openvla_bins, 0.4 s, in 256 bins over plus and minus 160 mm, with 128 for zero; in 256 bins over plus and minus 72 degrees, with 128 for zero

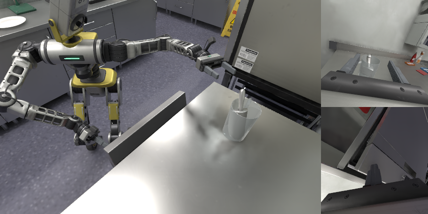R -279 194 932, 83 56 -2, 5 -4 100, 0. L 259 -136 738, 46 61 -64, -88 28 -37, 80. Camera 1558, 1 -69 -72

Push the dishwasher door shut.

165 142 106 128 128 128 1 128 128 128 128 128 128 186
